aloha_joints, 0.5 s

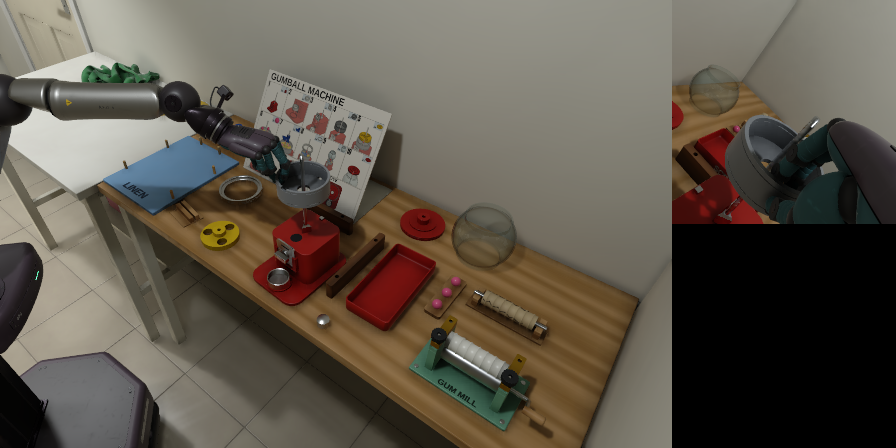R joints -47 44 -67 68 18 34 28, 742 44 254, 34 -15 -93, 82 -43 38, 1, tips 16 38 124, 24 53 126, 7 55 125, -10 43 56, -22 42 51. Torso joints 535. Base. Camera 730 -745 823, 12 73 -67, 99 -17 0
[-0.825, 0.775, -1.172, 1.193, 0.311, 0.601, 0.492, 0.01, 0.016, 0.038, 0.124, 0.024, 0.053, 0.126, 0.007, 0.055, 0.125, -0.010, 0.043, 0.056, -0.022, 0.042, 0.051, 0.535, 0.000, 0.000, 0.000]

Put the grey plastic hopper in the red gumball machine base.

[-0.846, 0.863, -1.128, 1.349, 0.335, 0.405, 0.538, 0.00, 0.019, 0.053, 0.119, 0.022, 0.044, 0.122, 0.005, 0.048, 0.121, -0.010, 0.042, 0.056, -0.021, 0.041, 0.052, 0.535, 0.000, 0.000, 0.000]
